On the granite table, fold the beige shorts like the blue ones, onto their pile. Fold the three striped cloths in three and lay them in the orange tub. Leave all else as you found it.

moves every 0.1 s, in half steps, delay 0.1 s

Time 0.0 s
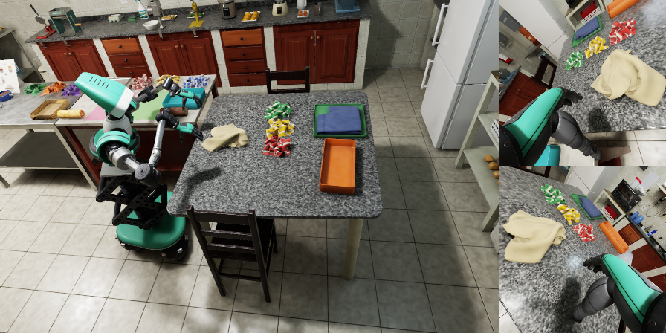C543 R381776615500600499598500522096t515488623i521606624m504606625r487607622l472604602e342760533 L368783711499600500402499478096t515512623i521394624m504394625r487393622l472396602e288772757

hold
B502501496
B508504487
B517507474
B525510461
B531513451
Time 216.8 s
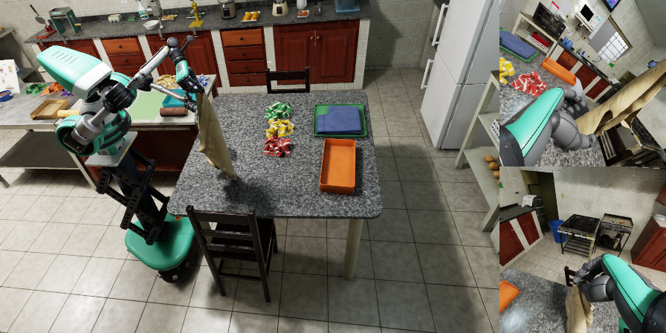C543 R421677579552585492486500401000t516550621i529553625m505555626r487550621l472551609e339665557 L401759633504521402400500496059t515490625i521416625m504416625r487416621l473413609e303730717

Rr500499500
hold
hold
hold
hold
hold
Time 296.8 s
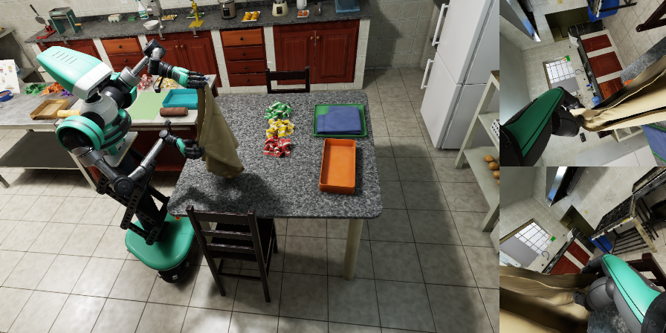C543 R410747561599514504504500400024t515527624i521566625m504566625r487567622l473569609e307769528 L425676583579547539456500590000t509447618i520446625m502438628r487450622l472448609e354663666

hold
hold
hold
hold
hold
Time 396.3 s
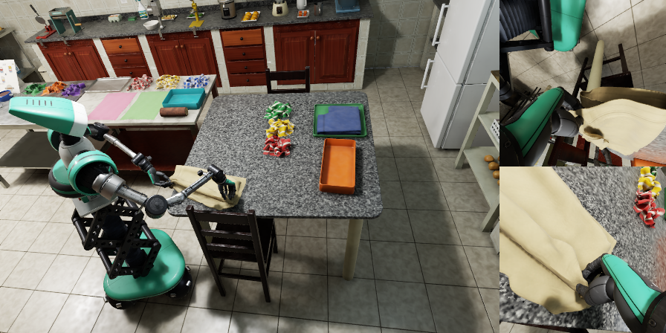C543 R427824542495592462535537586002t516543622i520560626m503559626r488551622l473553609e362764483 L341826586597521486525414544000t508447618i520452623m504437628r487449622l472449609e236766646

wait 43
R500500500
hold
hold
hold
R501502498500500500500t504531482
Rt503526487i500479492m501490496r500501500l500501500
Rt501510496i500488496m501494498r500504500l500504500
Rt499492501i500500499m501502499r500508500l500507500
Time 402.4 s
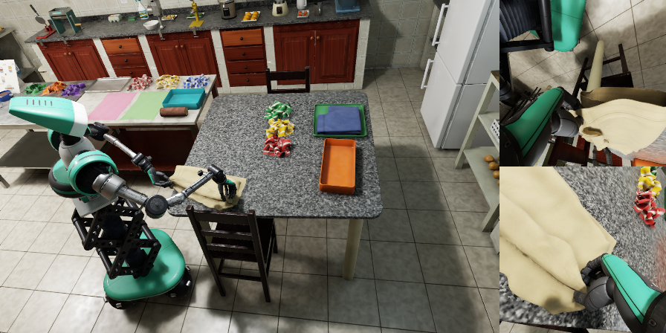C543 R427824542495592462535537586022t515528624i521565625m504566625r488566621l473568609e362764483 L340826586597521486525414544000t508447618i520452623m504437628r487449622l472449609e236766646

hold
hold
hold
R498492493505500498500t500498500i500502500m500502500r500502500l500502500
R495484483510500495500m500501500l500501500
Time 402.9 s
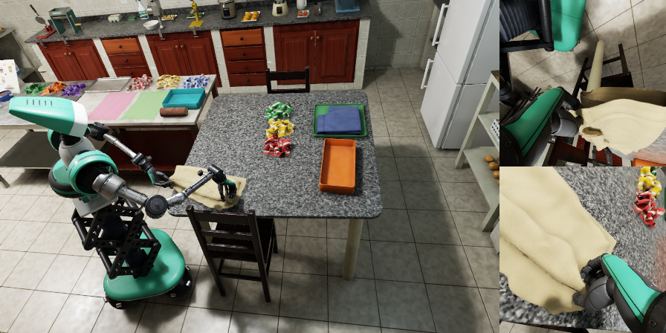C543 R427824542495592462535537586030t515525624i521569625m504569625r488570621l473572609e362764483 L340826586597521486525414544000t508447618i520452623m504437628r487449622l472449609e236766646

R494470481518498496500t500497500i500502500m500502500r500502500l500502500
R493456489525496496500t500499500i501500500m499500500r500501500l500500499
R487448508527496497500r500499500
R478450526523496500500t500502500i500499500m500499500l500499500
R471456539522496504500t501504499r500495500l500495501
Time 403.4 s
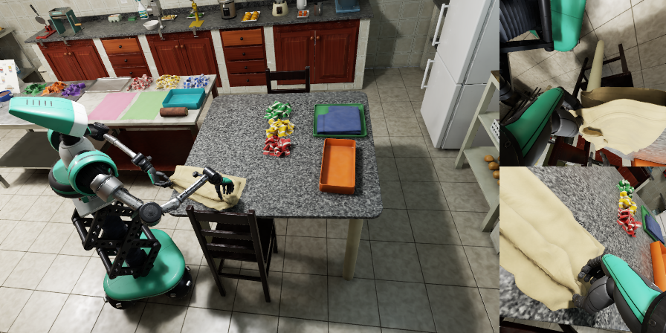C543 R425814541499598480534519592033t515523624i521570625m504571625r488571622l473573609e359762471 L340826586597521486525414544000t508447618i520452623m504437628r487449622l472449609e236766646

R470460542520496505500t500501500r500499500l500499501
R468460542516494503500t500504499i500499500r500496500l500496500
R464460540511494500500t501511498i500495499m500497499r499500500l500500499
R462462540507494498500t500501500i500498500m500498500r500499500
R460464541507494498500t501507499i500496500m500498500
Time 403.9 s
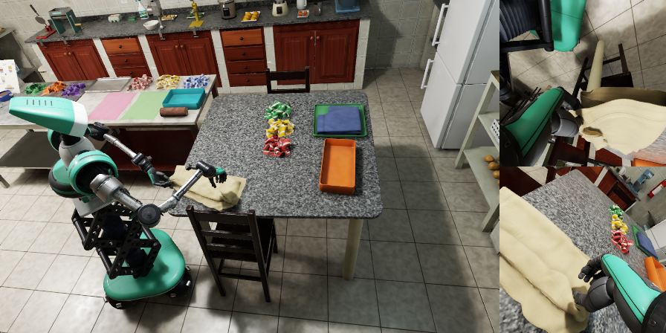C543 R417805551498600493529507595026t515528623i521569625m504570625r487567622l472569609e358763469 L341826586597521486525414544000t508447618i520452623m504437628r487449622l472449609e236766646

R456466540507492498500t500495502i500502501m500501501
R454468539507492498500t500500501i500500501m500500501r500499500l500499501
R461474531504494499500t499496501m500498500
R470482523504496499500i500499500
R483490513t500498500
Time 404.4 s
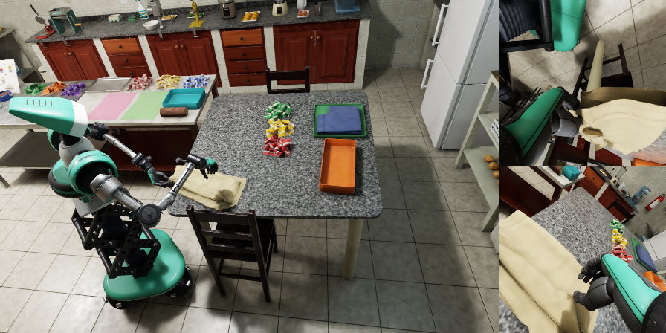C543 R406796562500600499523501597024t515529624i521567626m504567625r487567622l472569610e358763470 L340826586597521486525414544000t508447618i520452623m504437628r487449622l472449609e236766646

R492496506
hold
R500500500
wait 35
R504506506497502501500
R510514514495504502500
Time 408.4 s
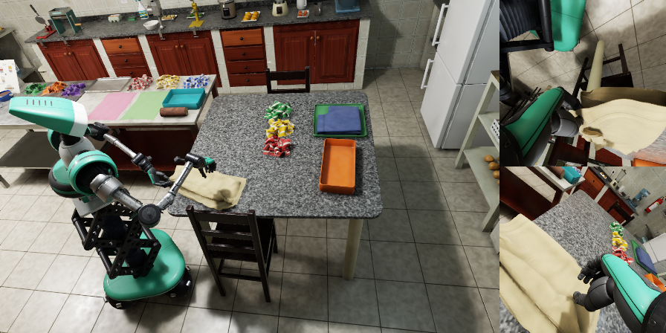C543 R405795563500600499523500597024t515527624i521566626m504566625r487567622l472569610e358763470 L340826586597521486525414544000t508447618i520452623m504437628r487449622l472449609e236766646

R517524525492506504500
R522530529490508503500t500501500i500499500
R522536529489510502500
R520540526489512502500r500499500l500499500
R517544525489512502500m500499500
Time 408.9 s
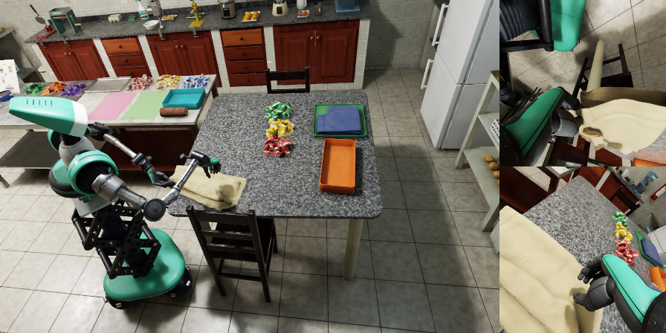C543 R409803569497600491529509595023t515528624i521566626m504566625r487567622l472569610e360766480 L341826586597521486525414544000t508447618i520452623m504437628r487449622l472449609e236766646

R514546520489512502500
R512548515488510504500
R509548512488510504500
R506550508490510503500
R504550506490510503500
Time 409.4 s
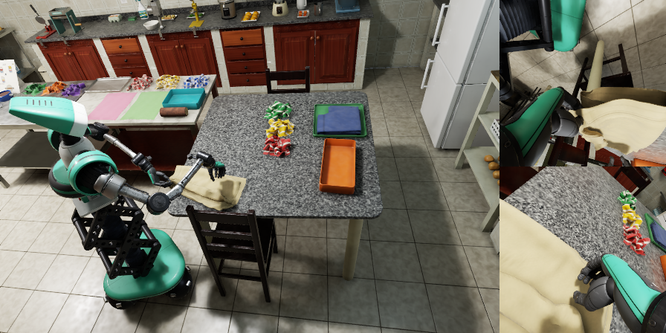C543 R412815573491598481538520590023t515528624i521565626m504565625r487566621l472568610e361768491 L340826586597521486525414544000t508447618i520452623m504437628r487449622l472449609e236766646

R501548498490508503500
R497544490490506503500
R490530475493502502500
R481514464495500502500
R478504454
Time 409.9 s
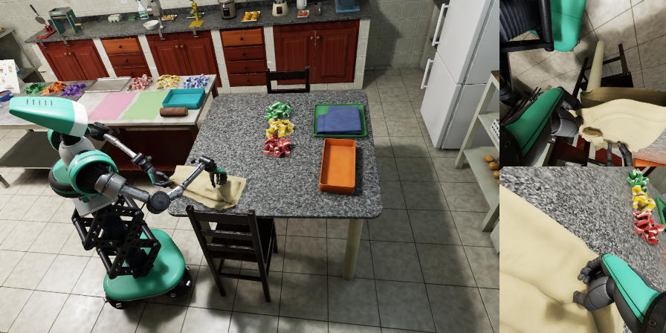C543 R411826570488596475542528586023t515528624i521565626m504565625r487566621l472568610e360770494 L341826586597521486525414544000t508447618i520452623m504437628r487449622l472449609e236766646

R476500453497500503500
R476500453495500502500
R476498453493500502500
R478498454492500504500
R478496454494500504500
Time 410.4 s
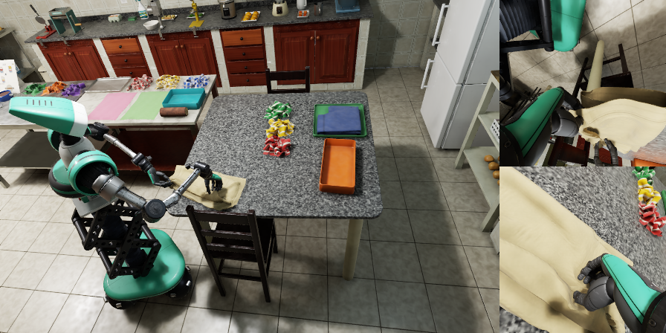C543 R405826558486595471541532585023t515528624i521566626m504565625r487566621l472568610e358770482 L340826586597521486525414544000t508447618i520452623m504437628r487449622l472449609e236766646

R476496453494500504500
R477494451492500504500
R479494452492500504500
R480496455492500504500
R480498455492500504500
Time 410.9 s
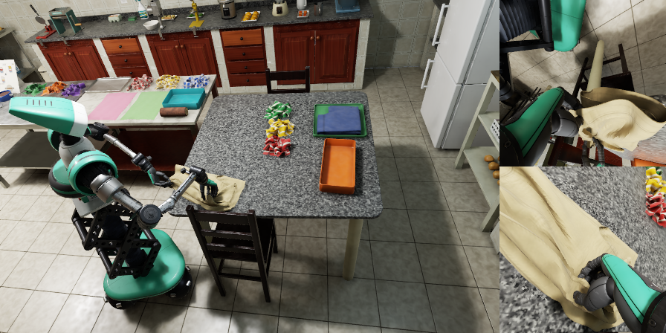C543 R399825546484592466540538583023t515528624i521566626m504565625r487566622l472568610e356767472 L340826586597521486525414544000t508447618i520452623m504437628r487450622l472449609e236766646

R481496453494500504500
R480490455494500504500
R479484458494498504500
R485470471497494501500
R491456484503492499500e504464472
